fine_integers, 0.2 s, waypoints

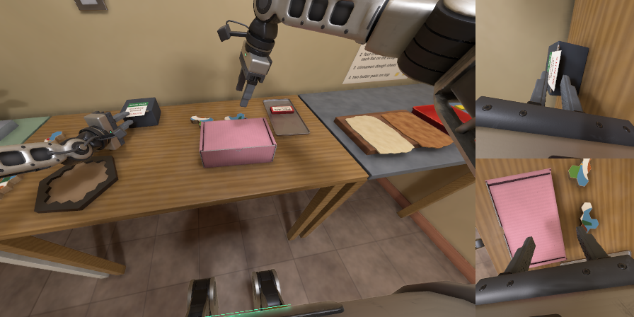R 580 -70 985, 12 27 -96, 99 4 14, 70. L 647 338 884, 96 -21 -18, -17 4 -98, 22. Base. Head -6 48. Camera 118 -8 1213, 67 -7 -74, -11 -99 0
58014,-7010,98542,-20734,-21912,-4295,7033,64735,33813,88406,-12152,15117,-12687,2191,0,0,0,-1060,8387

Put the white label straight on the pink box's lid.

58049,-6990,98516,-20727,-21902,-4310,2294,67592,33195,87831,-12223,15038,-12805,2192,64,3,0,-1069,8380
